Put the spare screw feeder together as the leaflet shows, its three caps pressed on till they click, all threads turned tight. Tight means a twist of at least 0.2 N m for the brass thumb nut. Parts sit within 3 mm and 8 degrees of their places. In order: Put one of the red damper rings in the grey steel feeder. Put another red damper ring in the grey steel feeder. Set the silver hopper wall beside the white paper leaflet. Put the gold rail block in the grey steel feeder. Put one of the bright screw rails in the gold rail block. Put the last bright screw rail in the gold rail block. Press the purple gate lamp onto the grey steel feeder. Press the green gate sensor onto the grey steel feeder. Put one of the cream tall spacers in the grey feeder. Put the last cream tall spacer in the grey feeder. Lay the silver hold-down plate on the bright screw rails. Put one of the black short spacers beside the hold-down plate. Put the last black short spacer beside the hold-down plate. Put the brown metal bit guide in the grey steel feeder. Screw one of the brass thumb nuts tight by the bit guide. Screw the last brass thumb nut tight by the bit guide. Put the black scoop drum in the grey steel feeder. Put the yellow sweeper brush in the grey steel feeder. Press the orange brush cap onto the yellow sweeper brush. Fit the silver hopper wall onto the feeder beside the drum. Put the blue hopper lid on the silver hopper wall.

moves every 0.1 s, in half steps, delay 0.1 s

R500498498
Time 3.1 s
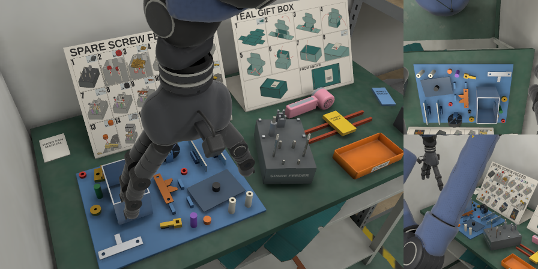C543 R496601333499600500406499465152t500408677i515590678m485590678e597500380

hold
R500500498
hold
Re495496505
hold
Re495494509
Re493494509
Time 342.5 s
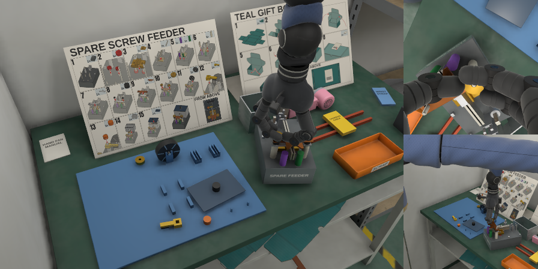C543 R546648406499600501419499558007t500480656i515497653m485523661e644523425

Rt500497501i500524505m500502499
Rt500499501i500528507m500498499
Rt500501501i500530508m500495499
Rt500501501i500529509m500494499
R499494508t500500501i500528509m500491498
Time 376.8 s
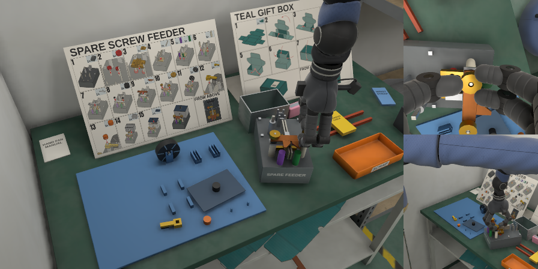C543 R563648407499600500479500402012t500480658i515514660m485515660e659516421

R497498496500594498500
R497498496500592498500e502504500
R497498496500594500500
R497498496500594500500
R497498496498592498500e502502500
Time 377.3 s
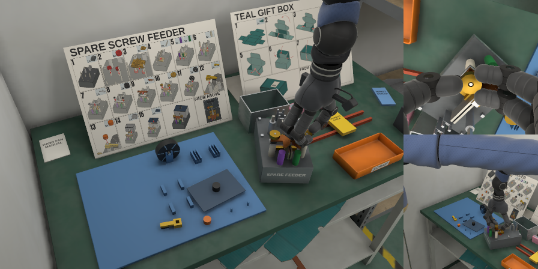C543 R563648407499600500410500456012t500479658i515513660m485515660e660517421

R497498496498594498500
R496498497500594500500
R497498496500592500500
R497498496500594500500e504506497
R497498496500594498500
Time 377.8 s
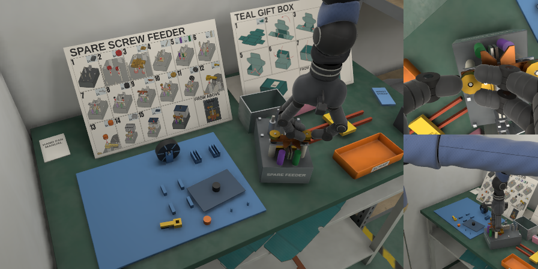C543 R563648407499600500410499544013t500479658i515513660m485515660e661519420

R497498496500594500500
R497498496500594500500e508506497
R497498496498590500500
R497498496498560500500
R498496498500524500500
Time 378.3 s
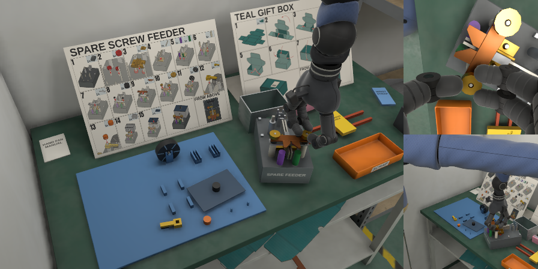C543 R563648407499600499469500595012t500480657i515513660m485515660e661520420

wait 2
Rt500507497i500494496m500494497
Rt500503499i500497499m500498499
Rt500499500i500501500m500501500
Rt500498500i500502500m500502500
Rt500497500i500503500m500503500
Rt500497500i500503500m500503500
Rm500503500
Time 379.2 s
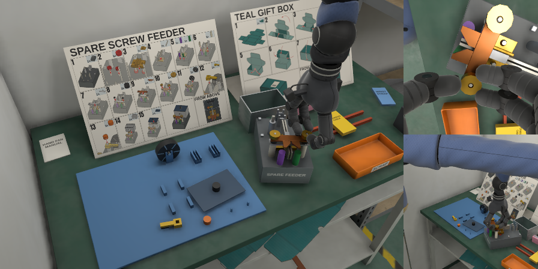C543 R563648407499600499471500596017t500477658i515516660m485517660e661520420

Rt500499500
Rt500502500
Ri500504500m500502500
R501498496500496500500t500502501
R499498496500468500500m500501500e498496500
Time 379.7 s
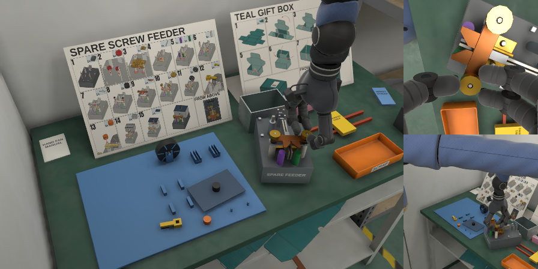C543 R563648407499600500469500595021t500477658i515520660m485521660e661520420

R500498498502430500500
R500496498502410502500
R500496498500406502500e504492499
R500496500500406500500
R500496498500408500500
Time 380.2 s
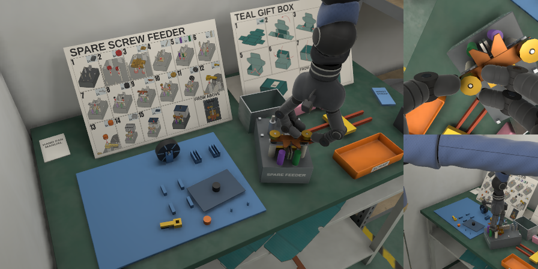C543 R563648407500600500410500544022t500477659i515521660m485521660e660519421

R498496498500408502500e504492499
R498498498500406502500t500501499
R500498498500406500500
R499498496500406500500t500502499
R498496498500406500500e500492502
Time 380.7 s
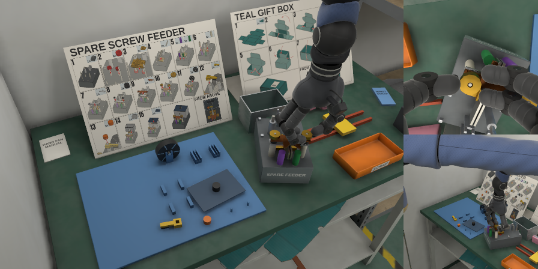C543 R563648407499600500410499457022t500477658i515521660m485521660e660518421

R498496498502406502500
R497496496502406502500t500502499
R499498494500408500500e500492502
R499498496500408500500
R499496496500406500500
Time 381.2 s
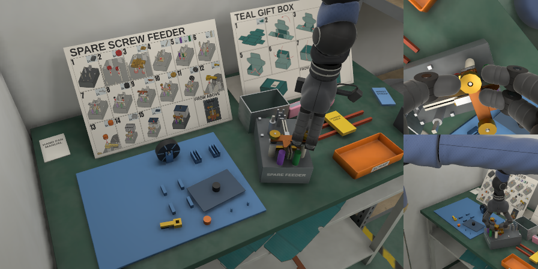C543 R563648407499600500478500402021t500477658i515521660m485521660e659516421

R499496496500406500500e496496501
R499498496500406502500t500502500
R499498496502406502500e498492500
R499498496502406500500
R499496496500406500500
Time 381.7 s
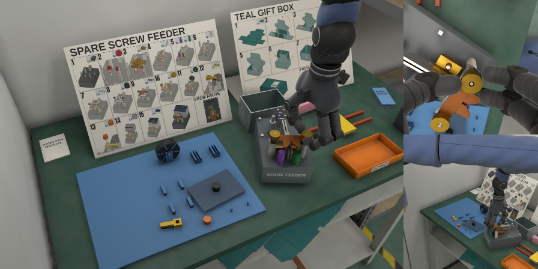C543 R563648407500600500564500423020t500478658i515521660m485521660e658514422

R499496496500408502500e506492499
R501496496500408502500
R501496496500406500500
R500498498500406500500
R500498498500406502500t500500499e502492500
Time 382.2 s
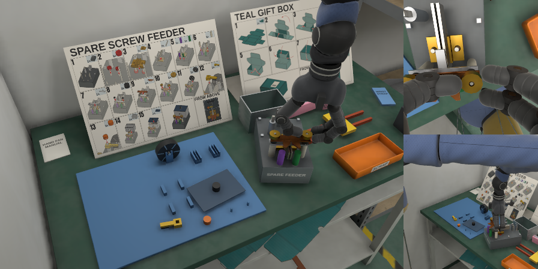C543 R563648407500600499600500503020t500478658i515521660m485521660e657512422

R501498496502406502500
R501496496502408502500
R501498496500408500500e500492502
R500496498500406500500t500499501
R500496498500406500500
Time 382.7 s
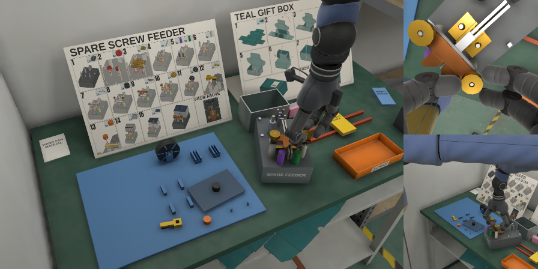C543 R563648407500600500559500581021t500478658i515521660m485521660e656510423

R500498498500408502500e502492500
R500498498500432502500
R502496498500470500500
hold
hold
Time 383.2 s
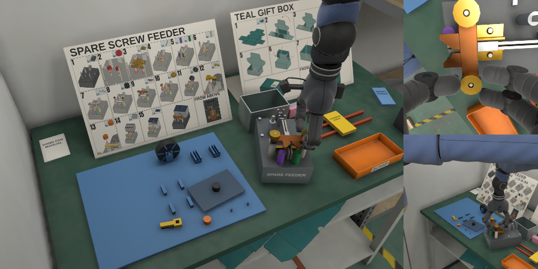C543 R563648407499600500514500599021t500477659i515521660m485521660e655508423

Ri500499500m500499500
Ri500495500m500495500
hold
Ri500495500m500495500
Ri500494500m500495500
Ri500495500m500500499
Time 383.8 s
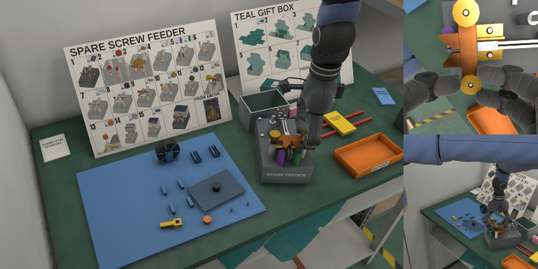C543 R563648407499600500514500599016t500477659i515514661m485515661e655509423

Rt500501499i500499499m500499499
Rt500505498i500498498m500496498
Rt500508496i500495496m500494497
Rt500507497i500495497
Rt500507497i500494497m500494497
Rm500494498
hold
R499496496502524500500
R499496496502562500500
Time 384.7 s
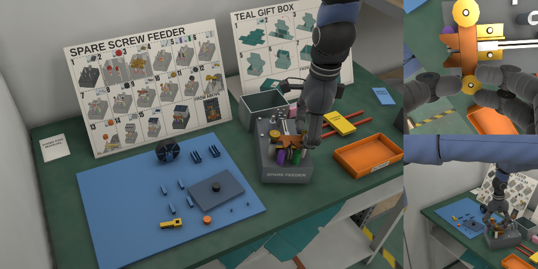C543 R563648407500600500517500599013t500479658i515514660m485514660e655509423

R499496496500584500500t500507497i500494497m500494497
R499496496500590500500t500508497i500493497m500493497e506506497
R499496496500594498500t500509496i500492496m500492496
R497496496500594498500
R499496496500594500500e510506497
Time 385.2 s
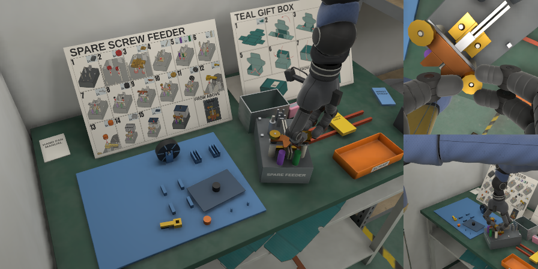C543 R563648407500600500584500554012t500480658i515514660m485515660e656511422

R499496496502594500500
R499496496502592498500
R499496496500592498500
R499496496500594500500e508506497
R499496496500594500500
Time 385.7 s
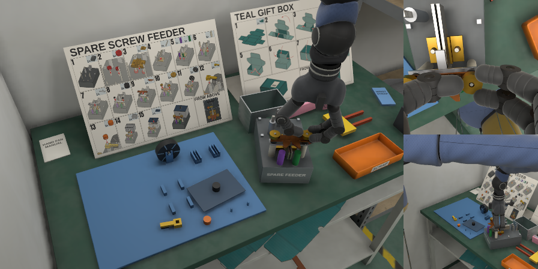C543 R563648407500600500595500468012t500480658i515514660m485514660e658513422

R499496496500594500500
R499496494500594498500e504504499
R499496494500594498500
R497496494500592498500
R497496494500592498500e504506499
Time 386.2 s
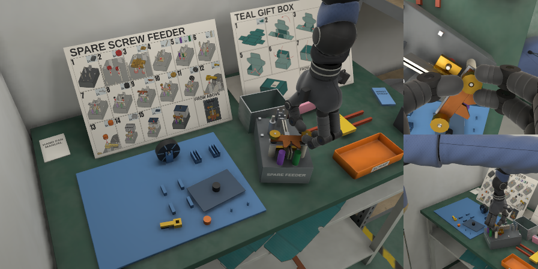C543 R563648407499600500533500405011t500480658i515514660m485514660e659515421

R497496494500594500500
R497496494500594500500
R497496496500592498500e502504500
R497496496500592498500
R497496496500594500500
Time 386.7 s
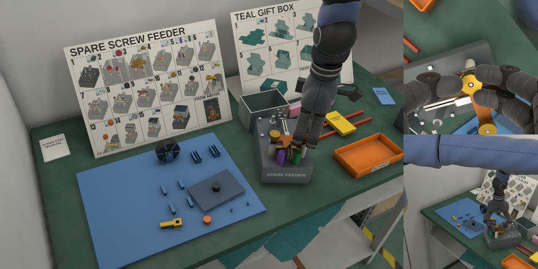C543 R563648407500600500446500416012t500480658i515513660m485514660e659516421

R497496496500594500500e506504497
R497496496500594498500
R496496497500594498500
R496496497500594500500e506506497
R497496496500594500500
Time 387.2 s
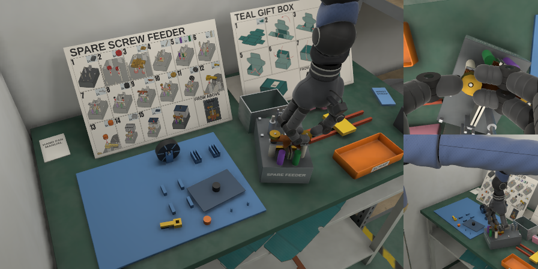C543 R563649407500600500400500491012t500479658i515513660m485514660e660518421

R497496496500594500500
R497496496500592500500e506504497
R497496496500592500500
R497496496500594500500
R497496496502594500500e504506497
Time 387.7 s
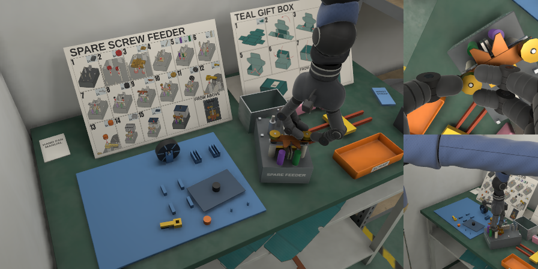C543 R563649407500600500431500572012t500480658i515513660m485514660e661520420

R497496496502580500500
R498496498500542500500
hold
hold
Rt500507497i500493497m500493497
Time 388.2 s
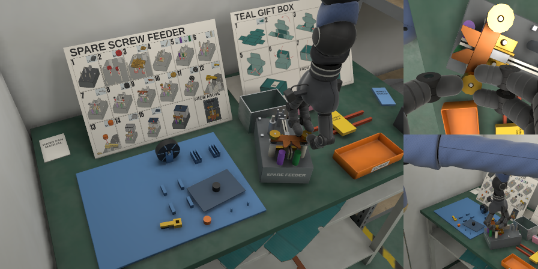C543 R563648407500600500471500596012t500479658i515513660m485514660e661520420

Rt500503499i500497499m500497499
Rt500499500i500501500m500501500
Rt500498500i500502500m500502500
R497498496t500497499i500503499m500503499
Rt500497500i500504500m500504500
Rt500497500i500503500m500503500
Rt500501500m500502500
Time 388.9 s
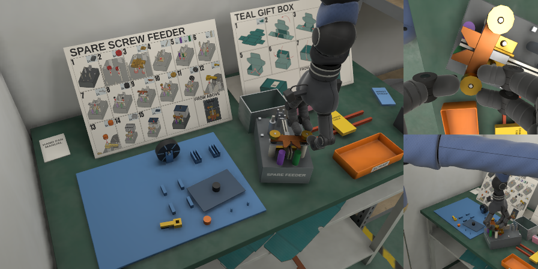C543 R563649407499600500470500596021t500475658i515518660m485519660e661520420

R500496498500498500500
R502496498500468500500
R502498498500430500500i500503500m500502500e500496500
R500498498502410500500
R498496498502406502500m500501500
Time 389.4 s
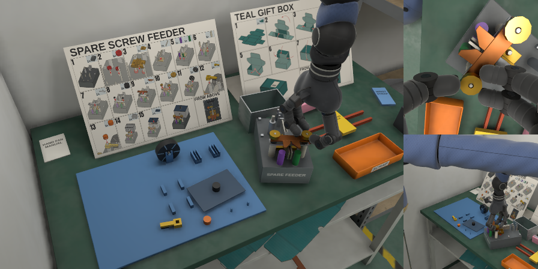C543 R563649407500600500432500573022t500476658i515520660m485521660e660520420

R499496496500408500500e502490502
R500498498500408500500
R500498498500406500500
R502498498500406500500t500501500
R500496498500406500500e500490502
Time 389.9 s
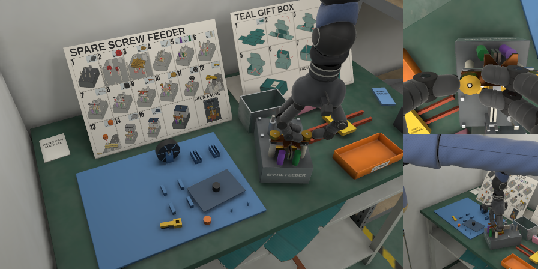C543 R563649407500600500400500492023t500476658i515521661m485521660e660518421

R498496498500406500500t500502500
R497496496500406500500
R499498496500406500500e500496500
R499498496500408502500
R499498496500408502500
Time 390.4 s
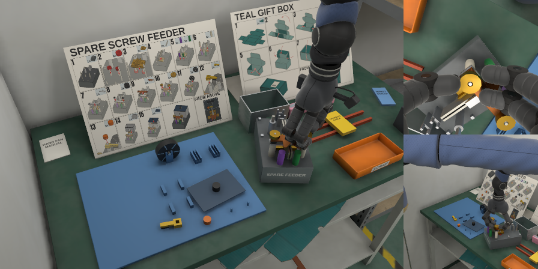C543 R563648407500600500445500416022t500477659i515521661m485521660e659516421

R499498496500406500500t500502499e498492502
R497496496500406500500
R497496496502406500500
R501498496502406502500t500501499e500496498
R501498496500406502500
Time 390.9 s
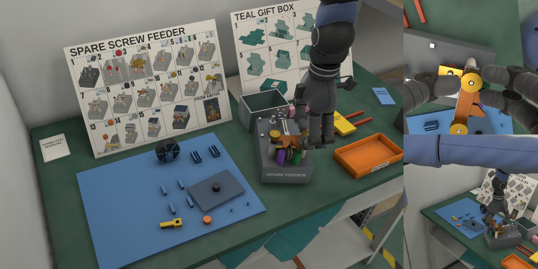C543 R563649407500600500532500405021t500478658i515521661m485521660e658514422

R501496496500406500500
R499496496500406500500e496496501
R499498496500406500500
R500498498500408502500
R500498498500408502500t500499500e504494499
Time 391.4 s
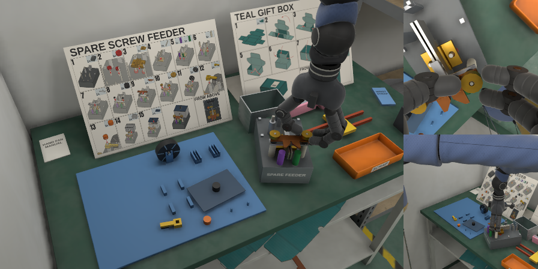C543 R563649407500600500594500467021t500478658i515521660m485521660e658513422

R500496498500406502500
R499496496502406500500e498492502
R501496496502406500500t500500501
R499496496500406500500
R502498498500408500500e500494500
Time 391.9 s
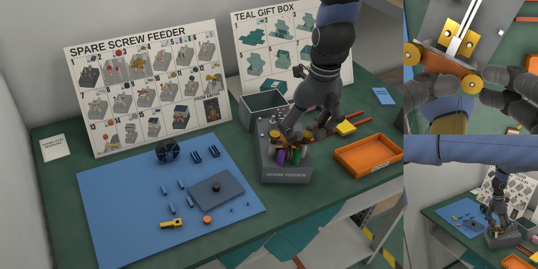C543 R563648407500600500584500555022t500477658i515521661m485521660e656511422

R502498498500408500500
R500496498500406502500e502490500
R500496498500406502500t500501500
R499496496500432500500
R499496496500472500500
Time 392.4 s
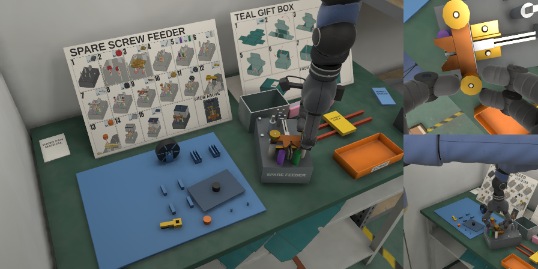C543 R563648407499600500517500599021t500477659i515521661m485521660e655509423

R500498498500494500500
hold
Ri500499500m500499500
Ri500494500m500495500
hold
Ri500494500m500495500
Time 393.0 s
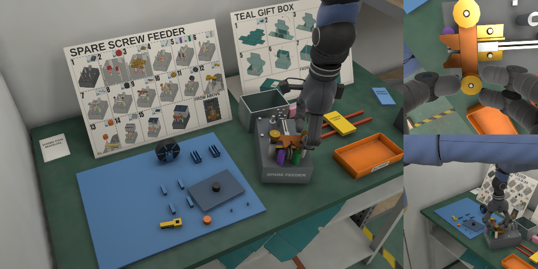C543 R563648407499600500514500599018t500478659i515518661m485518660e655509423

Ri500494500m500499500
Ri500494500
Rt500503498i500498498m500497498
Rt500509496i500495496m500492496
Rt500512494i500492494m500490495
Rt500510495m500491496
Rt500510496i500491496m500490496
Rt500510496
hold
R501496496500524500500i500491495
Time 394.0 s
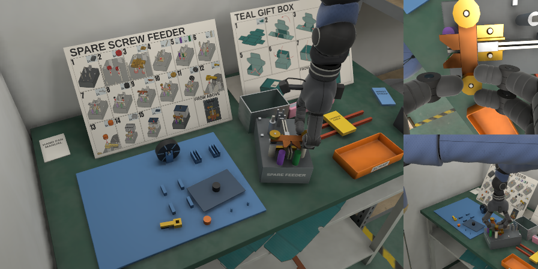C543 R563648407499600500514500599011t500480658i515513660m485515660e655509423

R501498496500564500500
R502498498500586498500t500511494i500490494m500489494e506504499
R502498498500594498500t500513494i500489494m500488494
R499498496502596498500t500514493i500488493m500487493
R501496496502594500500e508506497
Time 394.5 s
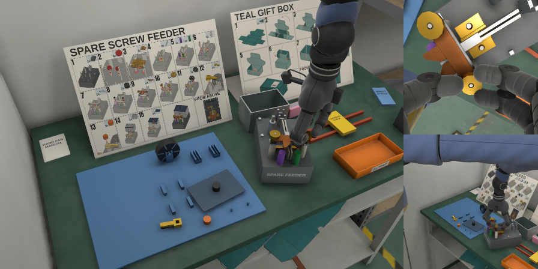C543 R563649407500600499573500568011t500480658i515512660m485515660e656511422

R501496496502594500500
R501496496500596498500
R501496496500594498500
R501496494502594500500e504504497
R499496494502596500500
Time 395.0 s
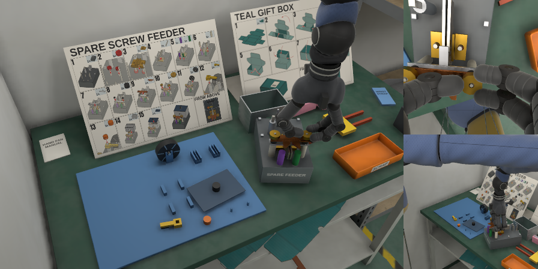C543 R563649408500600500599500484011t500481658i515512660m485515660e658512422

R499496494500594498500
R499496494500594498500
R499496494500594498500e504504499
R499496494500594498500
R497496494500596498500
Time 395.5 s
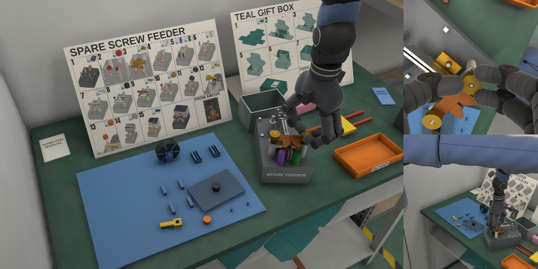C543 R563649408500600500547500412011t500481658i515512660m485515660e658514422

R497496494500596500500e504506497
R497496494500594500500
R497496494500594498500
R495496495500594498500
R495496495500594500500e502506498
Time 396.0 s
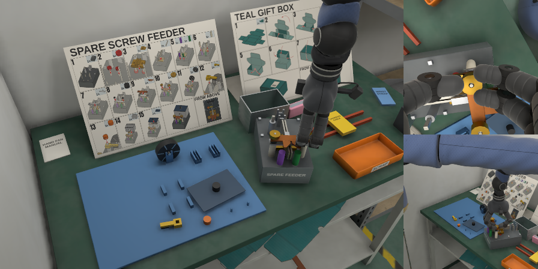C543 R563649407500600500458500409011t500481658i515512660m485515660e659517421

R496496497500594500500
R496496497498594500500
R496496497498596500500e506506497
R496496497500596500500
R496496499500594500500e504504497
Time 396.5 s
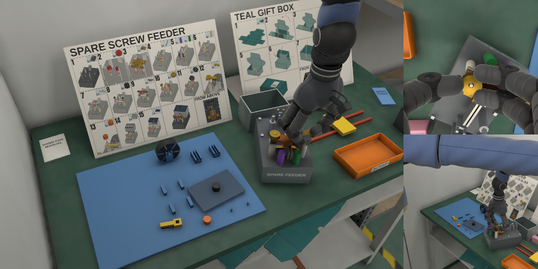C543 R563649407500600500402500478010t500481658i515512660m485514660e660518421

R496496499500594500500
R496496499500590500500
R498496498500558500500
R498496498500522500500
hold
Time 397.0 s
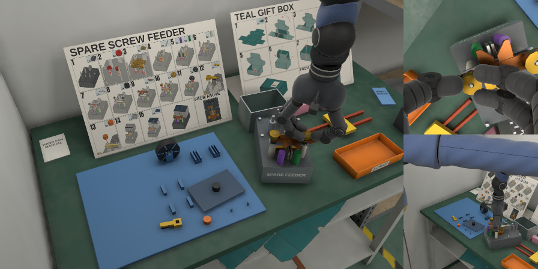C543 R563649407500600500412500547010t500481658i515512660m485515660e660519421

hold
R498496498500538502500e506498497
R498496498500578502500
R500496498500592500500
R500496498500594500500e506502497
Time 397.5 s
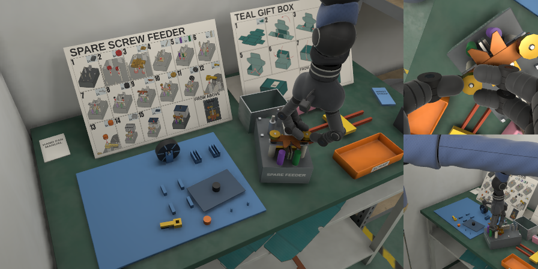C543 R563649407500600500436500577010t500481658i515512660m485515660e661520420

R500496498500568500500
R500496498500528500500
hold
Rt500512494m500488493
Rt500513494m500487493
Rt500506497i500494497m500494497
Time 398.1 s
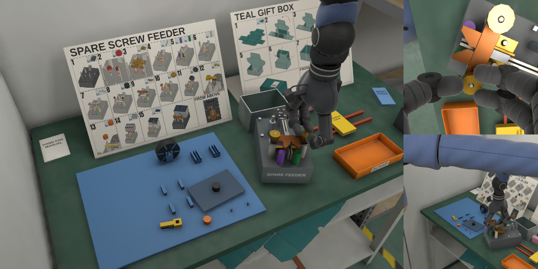C543 R563649407500600499471501596010t500481658i515512660m485515660e661520420

R500496498502502500500t500499500i500500501m500499500
Rt500498500i500502500m500501500
Rt500498500i500503500m500503500
Rt500497499i500504499m500504499
Rt500497500i500508499m500505499
hold
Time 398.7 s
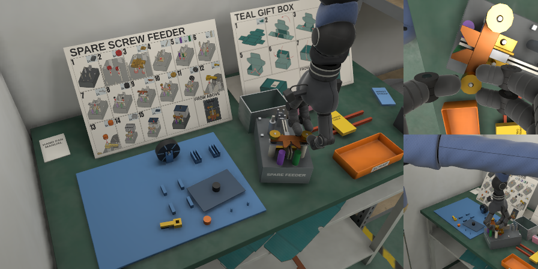C543 R563649407500600500472500596019t500476658i515516660m485518660e660520420

Rt500501501i500504500m500502500
R499496496500474500500t500502500
R499496496500434502500t500502500
R502498498500412502500e504496497
R502498498500408500500
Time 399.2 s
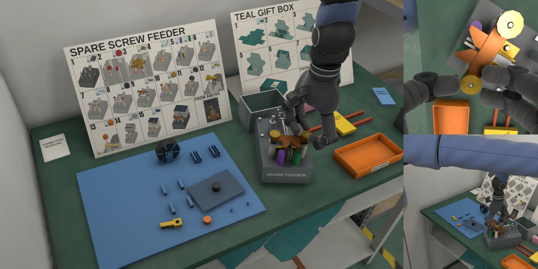C543 R563649407500600500442500581022t500477658i515521660m485521660e661519420

R499496496500408500500
R499498496500408500500t500501500e498496500
R500498498500408500500
R500496498500408502500
R500496498500408502500e500490500
